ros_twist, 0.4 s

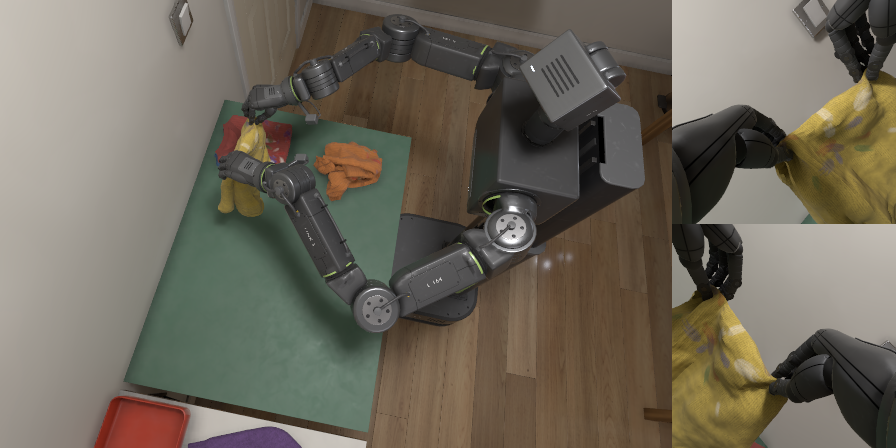R 675 10 301, 40 13 -91, 86 28 42, 0, tips 13 32 105, 18 44 106, 1 45 105, -11 39 102, -23 40 92. L 674 151 301, 40 -13 -91, -87 27 -42, 1, tips 13 -44 103, 17 -59 105, 4 -57 106, -10 -52 103, -23 -53 92. Base. Camera 415 561 1155, 1 -36 -93, -98 -20 7

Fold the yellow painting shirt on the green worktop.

right_twist: {linear: {x: 0.000, y: -0.003, z: 0.000}, angular: {x: 0.01, y: 0.00, z: 0.00}}
right_gripper: {position: 0.000}
right_thumb: {thumb_x: 0.000, thumb_y: 0.000, thumb_z: 0.000}
right_index: {index_x: 0.000, index_y: 0.000, index_z: 0.000}
right_middle: {middle_x: 0.000, middle_y: 0.000, middle_z: 0.000}
right_ring: {ring_x: 0.000, ring_y: 0.000, ring_z: 0.000}
right_little: {little_x: 0.000, little_y: 0.000, little_z: 0.000}
left_twist: {linear: {x: 0.000, y: -0.003, z: 0.001}, angular: {x: 0.01, y: 0.00, z: 0.00}}
left_gripper: {position: 0.000}
left_thumb: {thumb_x: 0.000, thumb_y: 0.000, thumb_z: 0.000}
left_index: {index_x: 0.000, index_y: 0.000, index_z: 0.000}
left_middle: {middle_x: 0.000, middle_y: 0.000, middle_z: 0.000}
left_ring: {ring_x: 0.000, ring_y: 0.000, ring_z: 0.000}
left_little: {little_x: 0.000, little_y: 0.000, little_z: 0.000}
cmd_vel: {linear: {x: 0.004, y: -0.218}, angular: {z: 0.004}}
